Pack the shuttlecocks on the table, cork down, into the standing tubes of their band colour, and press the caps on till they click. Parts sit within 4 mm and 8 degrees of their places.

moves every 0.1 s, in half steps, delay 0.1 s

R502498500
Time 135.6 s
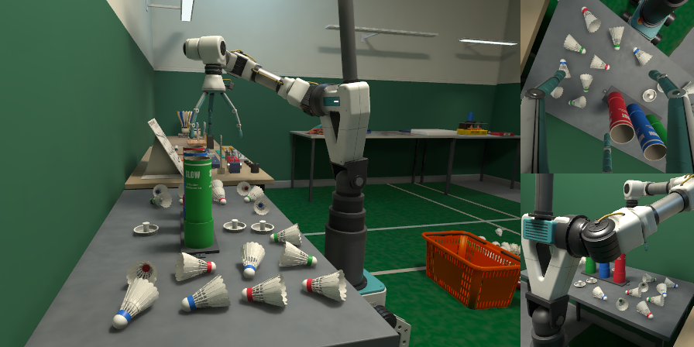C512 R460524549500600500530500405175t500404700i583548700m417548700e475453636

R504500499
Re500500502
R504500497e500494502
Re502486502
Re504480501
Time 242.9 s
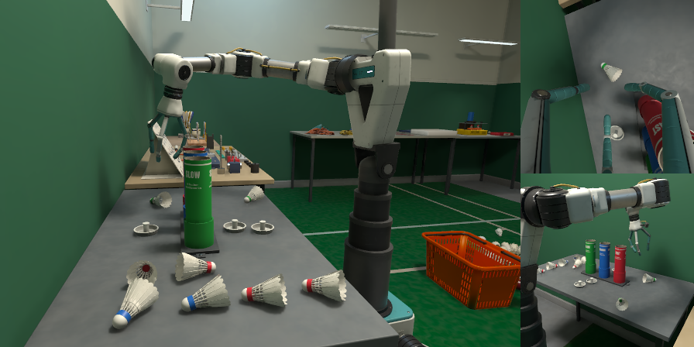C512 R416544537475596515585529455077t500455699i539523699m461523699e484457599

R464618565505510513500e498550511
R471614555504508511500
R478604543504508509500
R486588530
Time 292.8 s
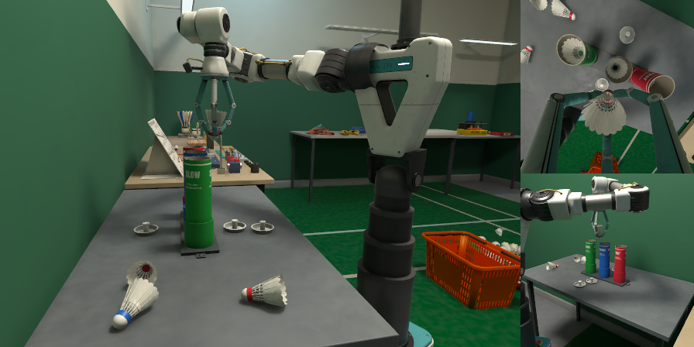C512 R467516494501600499490501600022t500483699i517510699m486508698e488463578

R414504616495500487500t500503499i497496499m503497499
R422528606496500489500i498497499m502497499
R439554582496500491500
R457568558496500493500m501498499
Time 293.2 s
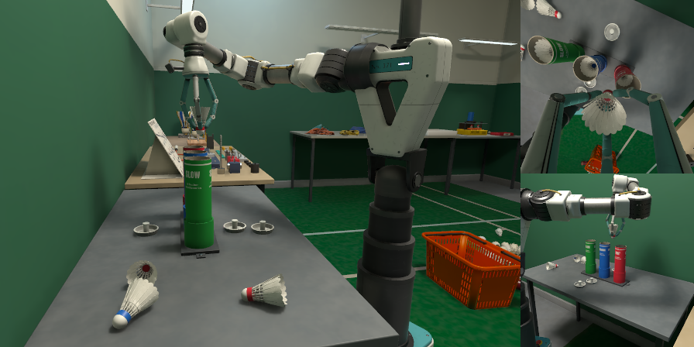C512 R454515512509599496491505599022t500483699i517509699m486507698e495469586

R476568534
R489556517
R495536507
hold
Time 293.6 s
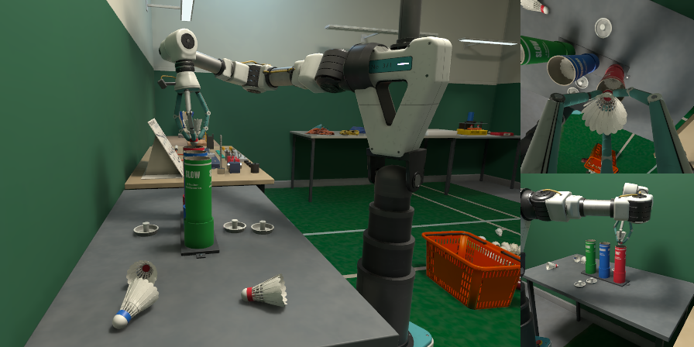C512 R448525520513599494491507599022t500483699i517509699m486507698e498471588

hold
R504500499
hold
hold
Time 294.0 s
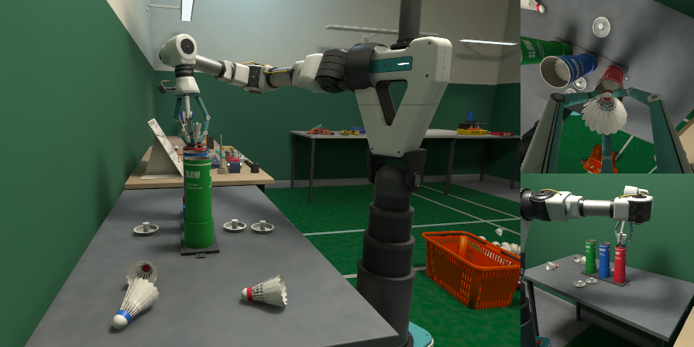C512 R448528520513599494491507599022t500483699i517509699m486507698e498472589

hold
hold
R504496497
hold
Rt500502500i497497499m502499500
R504496499
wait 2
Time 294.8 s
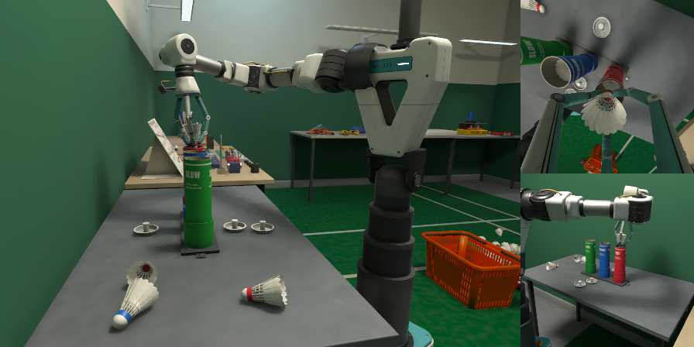C512 R448528520513599494491507599022t500482699i517509699m486507698e498472589

R504498499504500507500i497498499m501500499
R504500499507500515500t500501500i499499500m501500500
R504502497508500521500t500499500i501500500m499500500
R504502497509500523500t500498500i501501500m499500500
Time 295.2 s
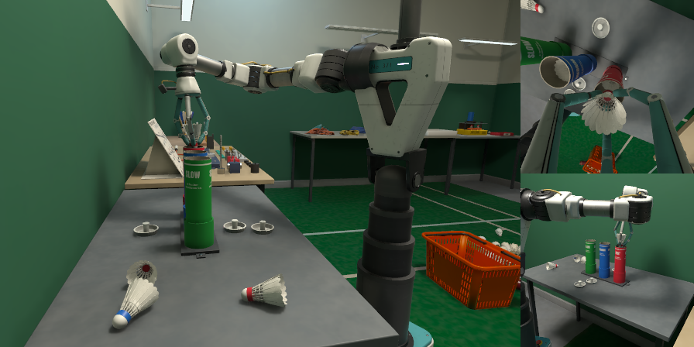C512 R448528520510599495491506599022t500482699i517509699m486507698e499472589

R504502497508500517500t500498500i502501500m498501500
Rt500497500i502501500m497502500
Rt500494500i505503500m494504501
Rt500489500i510506500m489507501
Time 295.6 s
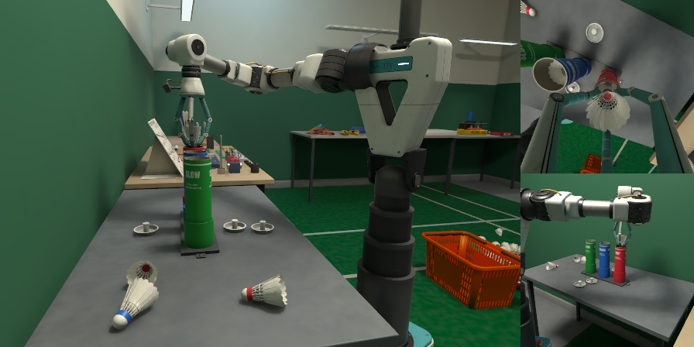C512 R447529520500600500490500600027t500480700i519510699m484508698e500472590

R504496499t500485500i514509500m486509501
R504492499t500483500i515510500m484510500
R504482499t500486500i512507500m487508500
R503472495i506504500
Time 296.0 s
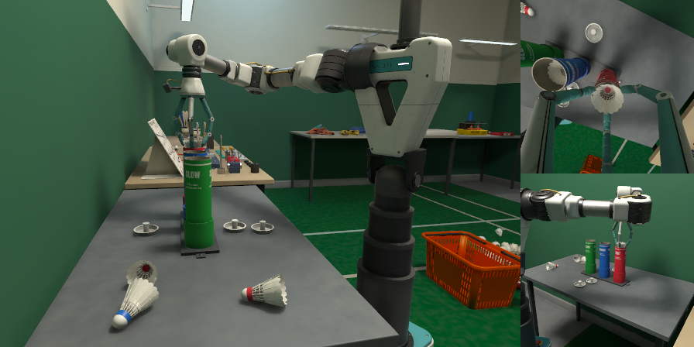C512 R447529520500600500490500600061t500463700i533519699m469517699e500472590

R502470469496502501500
R503472436494504501500
R503480399492508502500
R504484372490508500500
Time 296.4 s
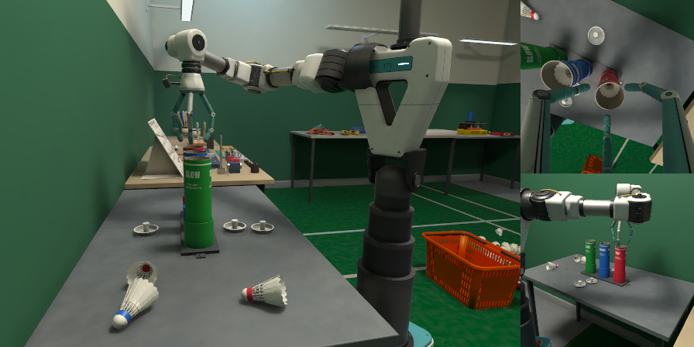C512 R447525517500600499491501600077t500455700i539523699m461522699e498471588

R503488358488510500500
R503490350486510501500
R503492348486510501500
R505494348486510501500e447452421
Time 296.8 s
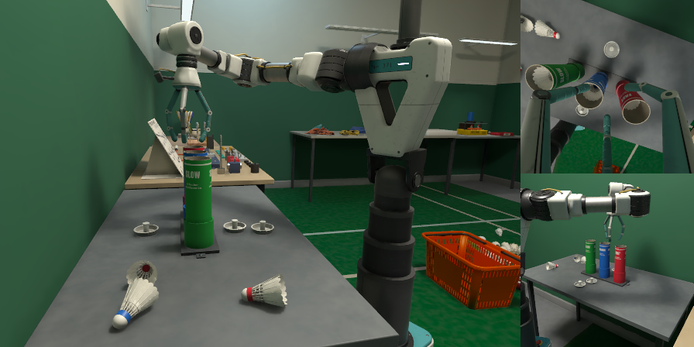C512 R447523496499600494496506600077t500455700i539523699m461522699e488465579

R503496348484512501500e448452417
R505496350484512503500e454450416
R504500352484512503500
R503506350486510503500
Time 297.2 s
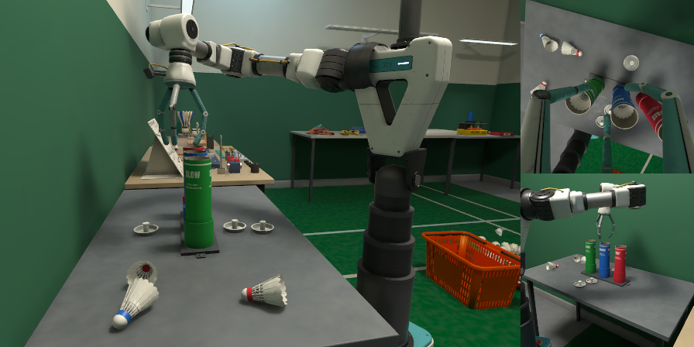C512 R446523472498599487502514599077t500455700i539523699m461522699e478458565

R503514350486510501500
R505520350486510501500
R506530352484512501500
R504536354484512501500
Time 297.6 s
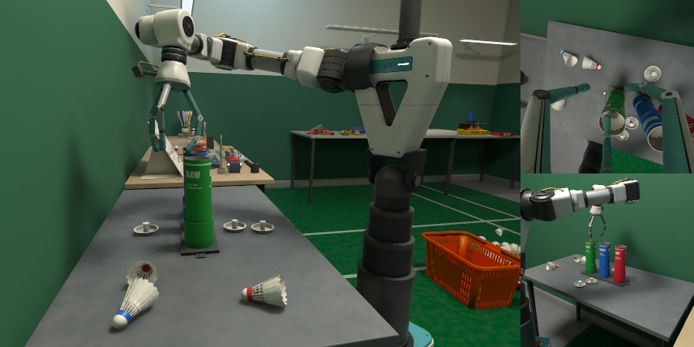C512 R446525449496598480507520598077t500455700i539523699m461522699e471454549

R503548358484512501500e473510399
R504558362486510503500e475512399
R505568368486510503500
R506578372486510503500
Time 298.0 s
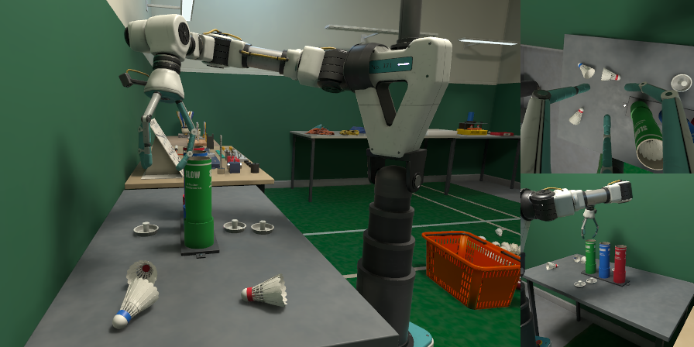C512 R446532426495596473513527595077t500455700i539523699m461522699e466454533

R505588378484510501500
R505596385484512501500
R503602389484512503500
R505604395486512503500
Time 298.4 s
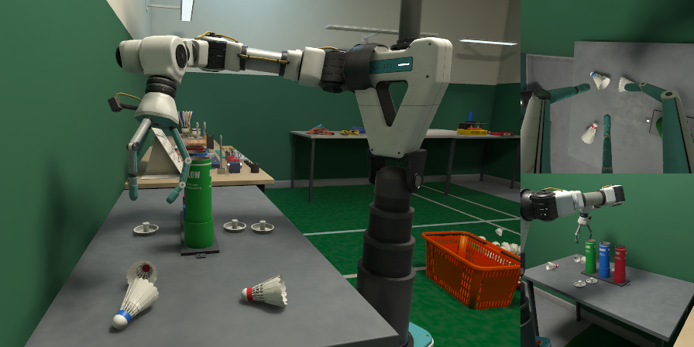C512 R446545406492594467518534592077t500455700i539523699m461522699e464460517

R505606405486510503500
R503604416486510503500e506564429
R503596436488508502500e508558441
R503584456e507550458
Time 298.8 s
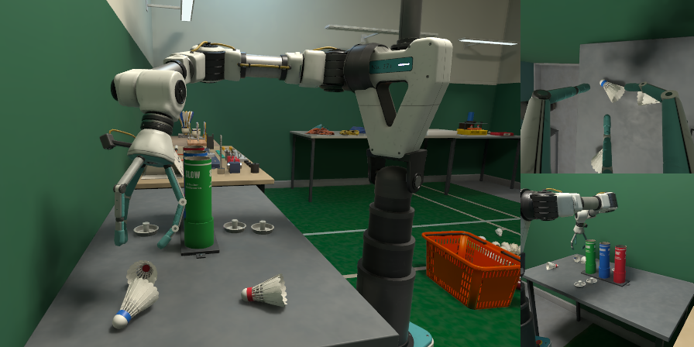C512 R445561390490592461523540589077t500455700i539523699m461522699e464469504

R503558475494504501500e505536476
hold
hold
hold
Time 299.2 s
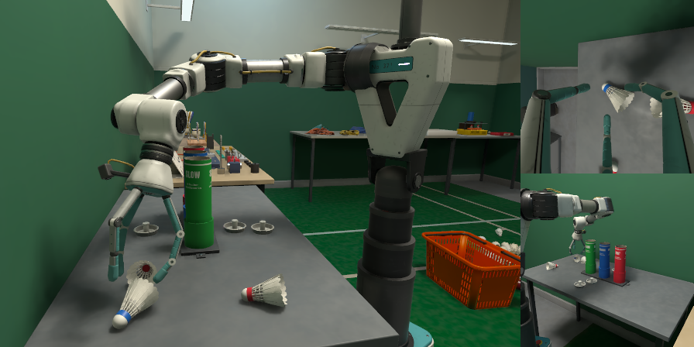C512 R445572385488590458525543586077t500455700i539523699m461522699e464475498

hold
R504526499500498500500t500503500i498498500m502499500
R504554499t500504500i496497500m505498500
R502572500t500506499i493495499m508496499
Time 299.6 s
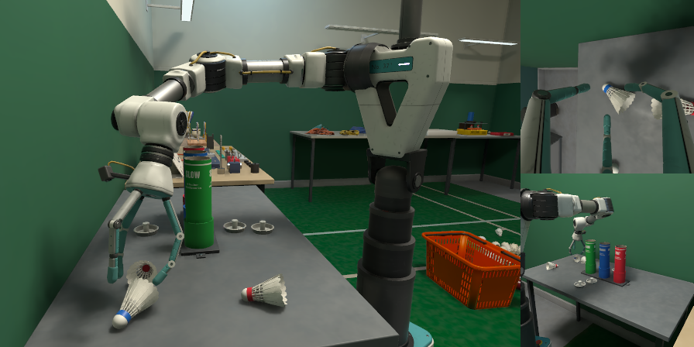C512 R445573384488590458525544586076t500455700i539523699m461522699e465475498

R502570500t500502500i498499500m502499500
R502550500500498502500t500499500i501501500m498501500
R502534500i503502501
hold
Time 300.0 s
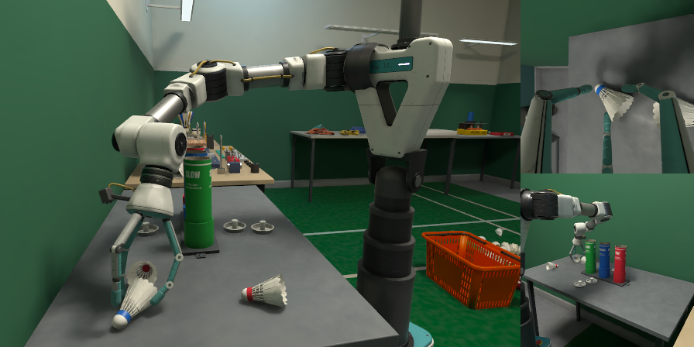C512 R445584384488590458524544587067t500459699i535520699m466520699e465482496

hold
hold
R504498501
hold
hold
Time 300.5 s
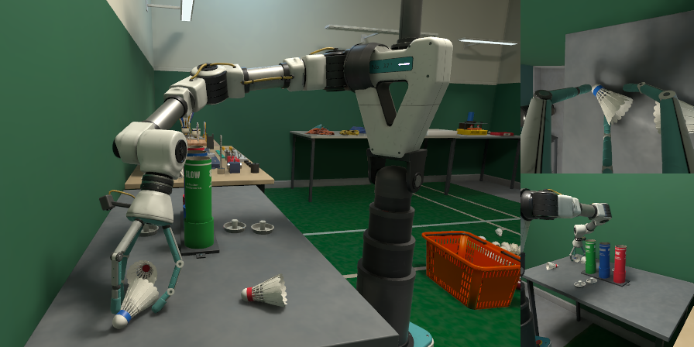C512 R445586384488590458524544587071t500458699i537521700m464521699e466483495

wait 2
Rt500505500i495497500m504497500
Rt500511500i490495500m509494500
Rt500512500i489494500m510494500
Rt500512500i489494500m510494500
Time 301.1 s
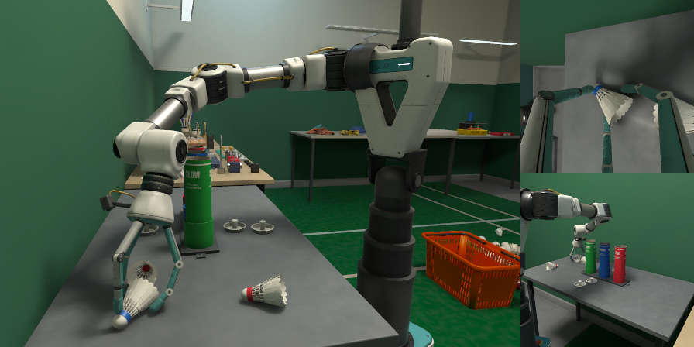C512 R445586384488590458524544587056t500466699i530518700m470517699e466483495

Rt500512500i489494500m510494500
Rt500507500i489494500m510494500
Rt500501499i497498498m503499499
Rt500502499i497498498m504499498
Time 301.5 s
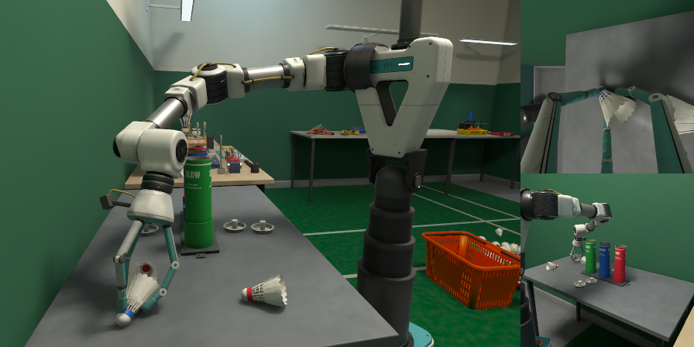C512 R445586384488590457524544587033t500476700i519511700m480511700e466483495

R502492502t500503498i499500498m502500498
R502474502t500508499i494496499m505497499
R503450505502500500500
R504424509504500499500t500504500i495497499m505497499
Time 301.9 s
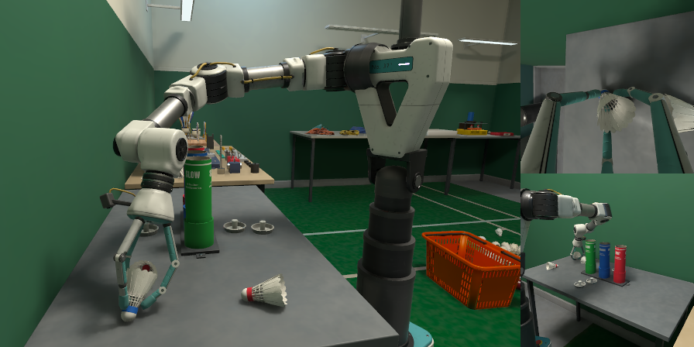C512 R445585385488590458524544587025t500481698i516509698m483510698e466483496

R504400522508500498500t500503500i496498499m504497499
R506382538511500496500m505497499
R507372552515500495500e493424542
R508370566517500494500t500503499e494422550
